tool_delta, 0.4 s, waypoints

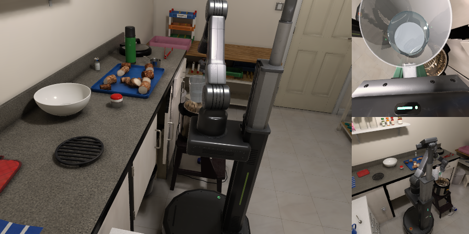R 232 667 1601, -14 98 -14, -70 0 71, 22. Base. Camera 1640, 3 50 86, 100 -6 0

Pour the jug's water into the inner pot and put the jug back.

R397509519496501518478 B500500500
